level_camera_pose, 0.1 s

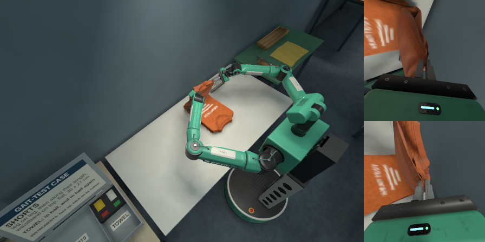R 215 1150 1189, -77 63 10, -39 -58 72, 6. L 49 1146 1028, -9 62 78, -71 -59 40, 6. Base. Camera 2240, -3 82 56, 100 4 0
R554788547423563510461442572006 L512786507491562578429441540006 B500500500

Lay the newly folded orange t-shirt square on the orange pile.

R557793544422562509461440570005 L516792504492561579431439540005
